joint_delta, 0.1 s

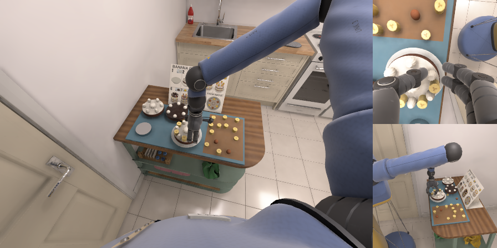R joints 106 28 -127 126 -58 -5 22, 578 -118 965, 0 0 -100, -93 36 -1, 27, tips 0 -25 177, 15 24 179, -15 24 178. Torso joints 826. Base. Head -8 51. Camera 132 -14 1635, 62 -8 -78, -14 -99 0

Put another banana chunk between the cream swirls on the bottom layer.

R502550471528508472462501t500500500i500500500m500500500 T499 B500500500
